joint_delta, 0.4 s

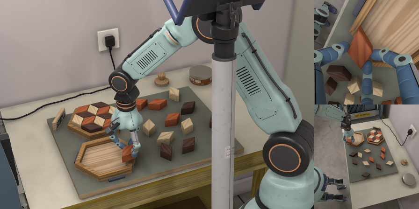R joints -45 27 105 -8 43 40, 336 344 95, 1 0 -100, 98 19 1, 30, tips 0 -40 147, 12 9 145, -12 9 145. Torso joints 289. Base. Camera -928 630 1111, 80 -24 -55, -30 -96 -1

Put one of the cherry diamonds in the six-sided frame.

R484520480497495570485t500508498i496496498m504496498 B500500500
